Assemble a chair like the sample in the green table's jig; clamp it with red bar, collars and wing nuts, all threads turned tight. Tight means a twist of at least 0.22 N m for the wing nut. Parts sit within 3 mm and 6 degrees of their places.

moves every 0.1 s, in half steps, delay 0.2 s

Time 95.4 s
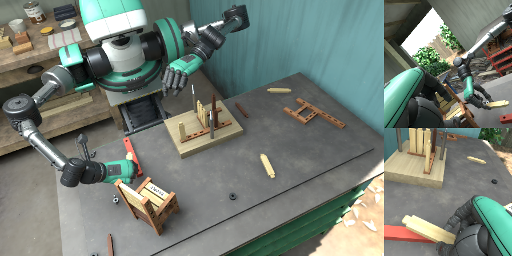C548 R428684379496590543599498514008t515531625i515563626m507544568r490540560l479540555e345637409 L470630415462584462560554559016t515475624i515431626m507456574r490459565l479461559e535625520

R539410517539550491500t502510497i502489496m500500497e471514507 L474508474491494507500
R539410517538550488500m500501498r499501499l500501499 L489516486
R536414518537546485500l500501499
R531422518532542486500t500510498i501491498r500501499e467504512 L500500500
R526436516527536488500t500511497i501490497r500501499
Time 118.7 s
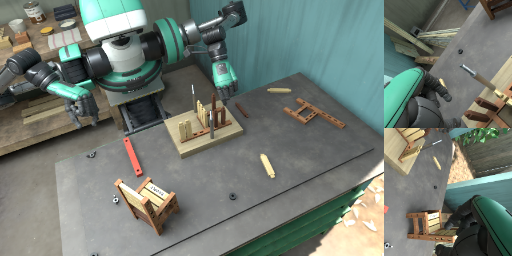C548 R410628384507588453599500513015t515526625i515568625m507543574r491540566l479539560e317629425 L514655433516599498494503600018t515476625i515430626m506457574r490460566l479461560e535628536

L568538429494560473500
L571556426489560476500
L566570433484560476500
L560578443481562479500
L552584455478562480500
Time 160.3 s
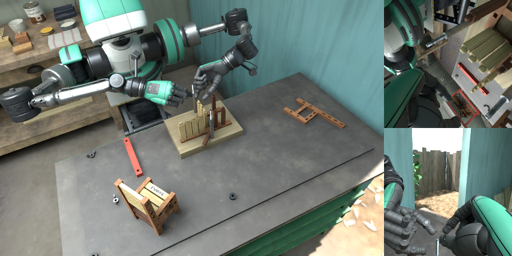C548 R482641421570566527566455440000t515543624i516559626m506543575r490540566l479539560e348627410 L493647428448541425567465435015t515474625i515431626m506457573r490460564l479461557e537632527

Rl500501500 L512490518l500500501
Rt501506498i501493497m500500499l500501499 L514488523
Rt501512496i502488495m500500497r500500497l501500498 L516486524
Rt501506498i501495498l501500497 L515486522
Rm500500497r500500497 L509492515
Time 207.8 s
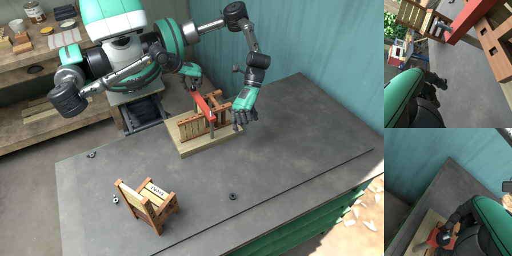C548 R486660456502600501592498539021t515522624i515571626m506545567r490542560l478540554e387628412 L532670412523593471578500563054t515500625i515406626m506456574r490459566l479461559e535624522

Rm500500502r500500502l500500502
Rm500500502
R499488502m500500502r500499501
R499470502r500499501
R491444496
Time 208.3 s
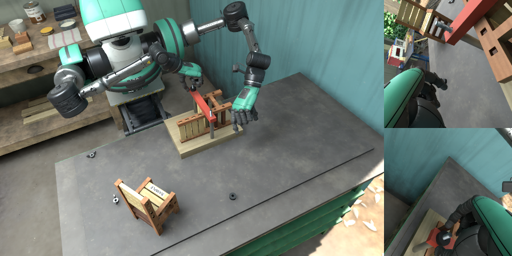C548 R486660456502600501592498539019t515523624i515571625m507544573r490541565l478540559e387628412 L532670412523593471578500563054t515500625i515406626m506456574r490459566l479461559e535624522

R472424484500502500500e477464503
R445432465500506500500e449472493
R416466446497508501500e415494480
R398496434499510502500
R393508430499510502500
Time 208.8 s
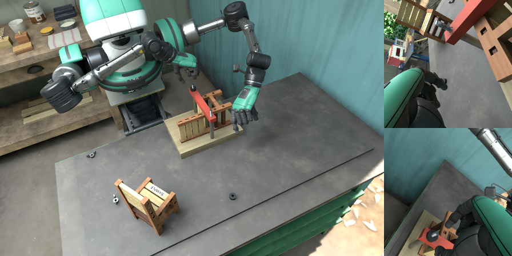C548 R481647453502600501593498537019t515523624i515571625m507544574r490540566l479540559e382622412 L532669412523593471578500563054t515500625i515406626m506456574r490459566l479461559e535624522

R393508430499510502500
R392508432499510502500e386524501
R392508432501510503500e384524511
R393508430501510503500
R391506429498510504500
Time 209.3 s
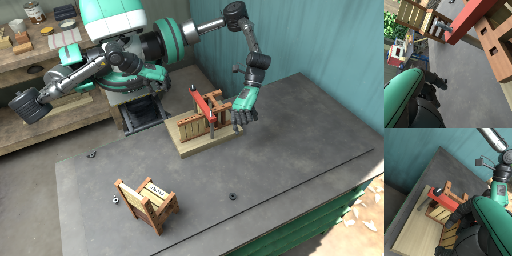C548 R455647436502600500596498529019t515523624i515571625m507544574r490540566l479540559e354628408 L532670412523593471578500562054t515500625i515406626m506456574r490459566l479461559e535624522

R391510431498510504500
R392510432498510504500e406524542
R393508430501508503500e412522547
R395506431501508503500e422518549
R396508433501510503500e433518549
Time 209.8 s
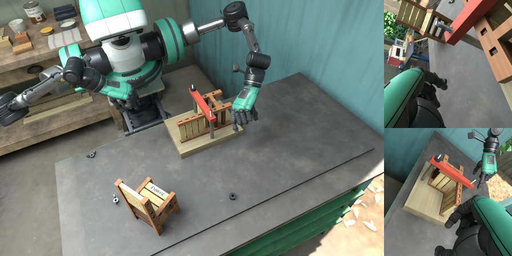C548 R428649418501600500598499520019t515523624i515571625m507544574r490540566l479540559e328636416 L532670412523593471578500562054t515500625i515406626m506456574r490459566l479461559e535624522

R413506445498508504500e449512541
R435504459499506502500e464504532
R462502477
R485500489499502502500
hold
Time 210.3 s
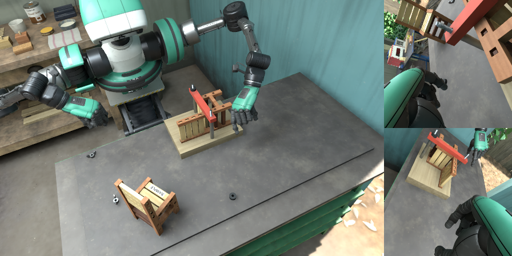C548 R406651404500600500599500514019t515523624i515571625m507544574r490540566l479540559e312639427 L531669412523593471578500562054t515500625i515406626m506456574r490459566l479461559e535624522

hold
hold
B500503500
B500512500
B500526501
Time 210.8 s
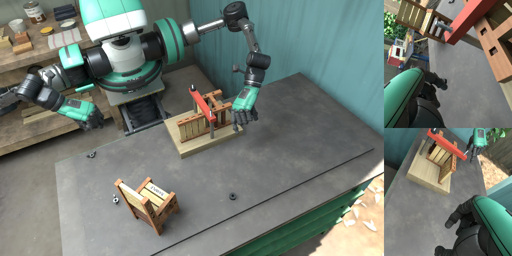C548 R402651402500600500599500513019t515523624i515571625m507544574r490540566l479540559e311639428 L532670412523593471578500563054t515500625i515406626m506456574r490459566l479461559e535624522

B501540501
B501550502
B501557501
B501559502
B501556501
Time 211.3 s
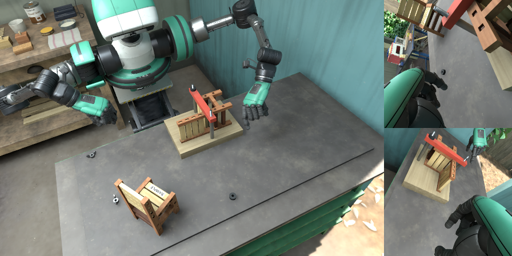C548 R416651408500600500599500513019t515523624i515571625m507544574r490540566l479540559e324639433 L545669418524593471578500563054t515500625i515406626m506456574r490459566l479461559e548624528

B501550501
B500541501
B500529501
B500515501
hold
